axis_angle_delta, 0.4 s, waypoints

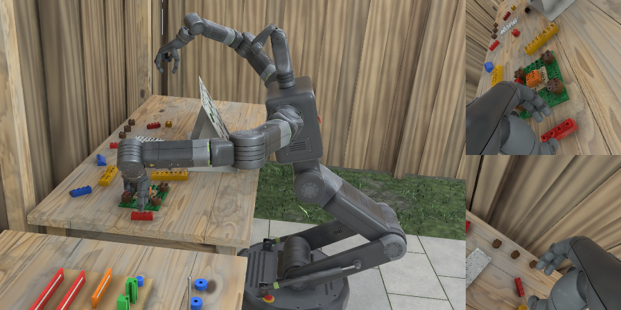R 594 -231 288, 0 0 -100, 100 0 0, 38, tips 15 20 124, 24 73 125, 6 73 125, -10 40 66, -22 39 60. L 489 504 54, 0 0 -100, -18 98 0, 31, tips 15 -24 124, 24 -70 125, 6 -70 126, -9 -40 66, -21 -39 59. Base. Camera 129 1681 724, 8 -92 -38, -99 -11 6

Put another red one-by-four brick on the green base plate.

right position: 0.1 0.0 0.0; gripper: 3.8; thumb: 0.0 0.0 0.0; index: 0.0 0.0 0.0; middle: 0.0 0.0 0.0; ring: 0.0 0.0 0.0; little: 0.0 0.0 0.0
left position: 0.0 0.0 -3.0; rotation: 0.40 0.91 -0.14 0.4; gripper: 2.0; thumb: 0.0 -0.4 0.0; index: 0.0 0.6 0.0; middle: 0.0 0.8 0.0; ring: 0.0 0.0 0.0; little: 0.0 0.0 -0.1
base: 0.0 0.0 0.0
